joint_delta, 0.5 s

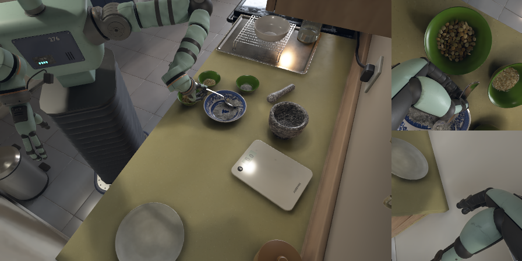R joints 123 40 -93 105 -125 87 -111, 468 20 235, 0 0 -100, 100 0 0, 81, tips 13 -10 103, 18 89 104, 3 90 105. L joints 5 96 -18 125 117 -130 26, 233 515 73, -48 82 -32, -20 25 95, 0, tips 11 -33 104, 14 -42 103, 3 -44 104. Torso joints 288. Camera 919 364 771, -58 9 -81, 22 98 -5

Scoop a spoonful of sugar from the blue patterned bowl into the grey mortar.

R499500500498500499499500 L506500442601419446565500t503478490i502512494m501508496
